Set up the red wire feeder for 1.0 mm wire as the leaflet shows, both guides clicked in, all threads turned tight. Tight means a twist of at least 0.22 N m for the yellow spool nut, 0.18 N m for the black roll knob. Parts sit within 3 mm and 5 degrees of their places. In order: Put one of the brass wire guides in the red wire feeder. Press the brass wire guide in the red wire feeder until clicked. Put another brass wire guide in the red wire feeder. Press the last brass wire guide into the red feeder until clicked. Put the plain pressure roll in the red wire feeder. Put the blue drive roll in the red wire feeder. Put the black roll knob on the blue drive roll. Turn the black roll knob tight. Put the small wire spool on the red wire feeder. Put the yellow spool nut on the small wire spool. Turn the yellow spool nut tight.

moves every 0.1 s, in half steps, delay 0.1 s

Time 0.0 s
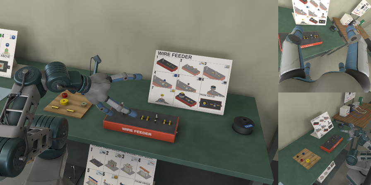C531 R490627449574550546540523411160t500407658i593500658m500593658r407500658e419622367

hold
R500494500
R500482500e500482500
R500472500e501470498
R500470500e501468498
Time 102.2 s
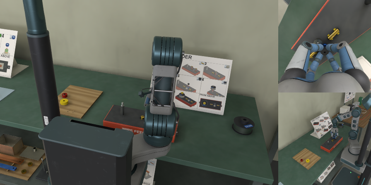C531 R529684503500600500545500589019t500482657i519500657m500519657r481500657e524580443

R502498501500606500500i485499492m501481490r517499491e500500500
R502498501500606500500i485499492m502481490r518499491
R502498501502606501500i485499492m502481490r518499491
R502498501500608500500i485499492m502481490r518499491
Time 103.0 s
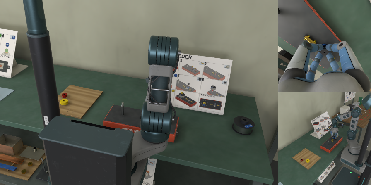C531 R529684503500600500591500458019t500481657i519500657m500519657r481500657e521580444

R500498500500574500500i485499492m502481490r518499490e496500499
R500498500500546500500i485499492m502481490r518499490
R502498501500522500500i485499493m502481490r518499491
Ri485498493m502481490r518499491
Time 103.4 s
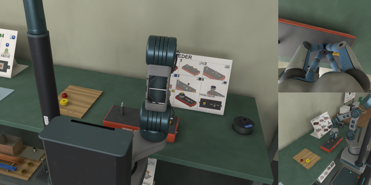C531 R529684503499600500565500424019t500481657i519500657m500519657r481500657e520580444

Ri485498493m502481490r518498491
Ri485498492m503481490r518498490
Rt500506497i492499496m501490495r509499495
Rt500501500i500500501m500501500r500500501
Rt500498500i502500500m500502500r498500500
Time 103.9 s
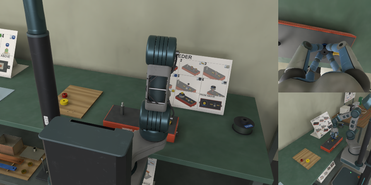C531 R529684503500600500564500423021t500480657i520500657m500520658r480500657e520580444

R500500500t500496500i504500500m500504500r496500500
Rt500493499i508500499m500508499r493500499
Rt500492500r493500499
Rt500495500i505500500m500505500r495500500
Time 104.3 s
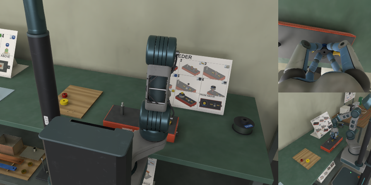C531 R529684503500600500563500422034t500473657i526500657m500526657r474500657e520580444

Rt500499500r498500500
hold
Rt500501500
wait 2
R500476500t500491500i509500500m500508500r492500500
R504452500500498500500
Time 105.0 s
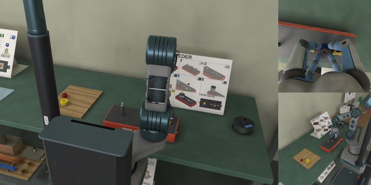C531 R529683503500600500563500422040t500471657i529500657m500529658r471500657e520580442

R515442499500484500500t500493500i507500500
R530446501500472500500
R546452503500464500500
R558460501500462500500
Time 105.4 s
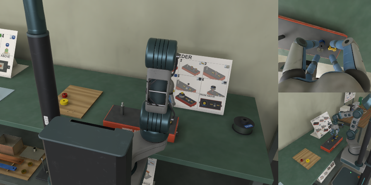C531 R535671504500600500575501434053t500464657i536500657m500536658r464500657e520580438

R565472499500462500500
R568480501498462499500
R570486502499462497500
R570490502501462498500
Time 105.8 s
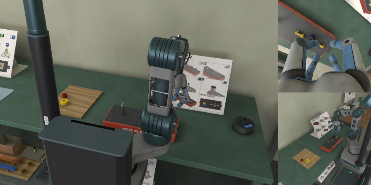C531 R549666504500600500591500458053t500464657i536500657m500536658r464500657e524580440

R571494500500462500500
R573498500500462500500
R572500502501460498500
R570502502501460498500
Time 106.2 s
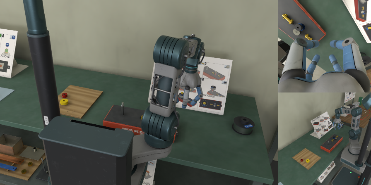C531 R564665504499600500599501485053t500464657i536500657m500536658r464500657e530581444

R570504502501462498500
R572506502501462498500
R572508502501462498500
R570510502500462500500
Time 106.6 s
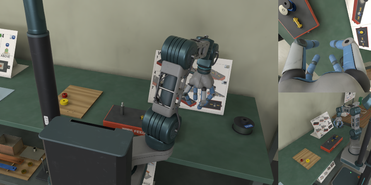C531 R580666504500600500599500514053t500464657i536500657m500536658r464500657e537583449

R571510500500462500500
R571510500501462498500e544522513
R570512502501462498500
R568512501501462498500
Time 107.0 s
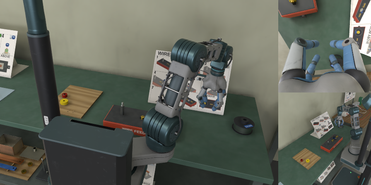C531 R594669504499600500591501541053t500464657i536500657m500536658r464500657e547587453

R570514502501462498500
R570514502501462498500
R570516502501462498500
R568516503501462498500
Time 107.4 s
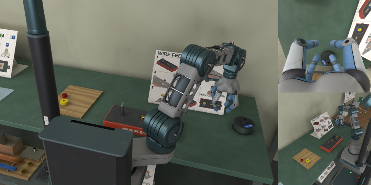C531 R609672504499600500576501565053t500464657i536500657m500536658r464500657e557594457

R568516503501462498500
R568516501501462498500
R570518502501462498500
R570520502501462498500
